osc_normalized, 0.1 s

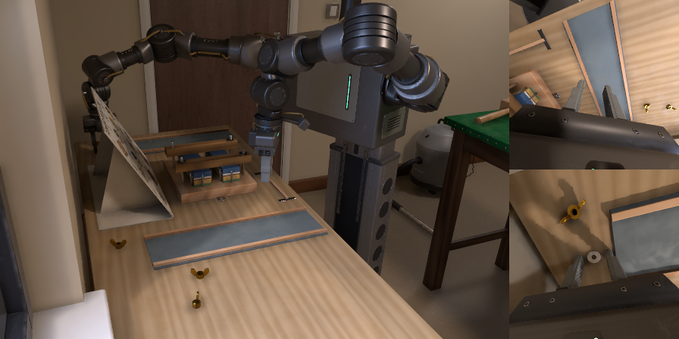R 501 -666 12, 0 0 -100, -92 40 0, 40. L 442 64 150, 0 0 -100, 81 58 0, 34. Base. Camera 1236 800 661, -65 -64 -42, -71 71 2

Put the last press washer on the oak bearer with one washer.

[0.000, 0.000, 0.000, 0.000, 0.001, 0.007, 0.27, 0.000, 0.000, 0.000, 0.000, 0.000, 0.000, 0.38, 0.000, 0.000, 0.000]
